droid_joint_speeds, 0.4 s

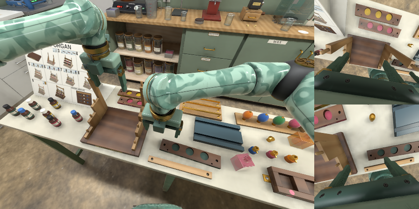R joints 96 17 -94 115 115 -108 149, 390 -16 117, 6 -1 -100, -27 -96 -1, 99. L joints 106 36 -88 95 135 -118 84, 523 172 214, -1 0 -100, -26 -97 0, 99. Torso joints 270. Base. Head 0 50. Camera 172 0 521, 64 0 -77, 0 -100 0

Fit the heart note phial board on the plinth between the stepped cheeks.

[-0.25, 0.71, -0.07, 0.51, -0.31, 0.15, -0.18, 0.10, -0.43, -0.48, 0.03, -0.66, -0.56, 0.30, -0.36, 0.10, -0.001, 0.000, 0.000, 0.000, 0.00, 0.00]
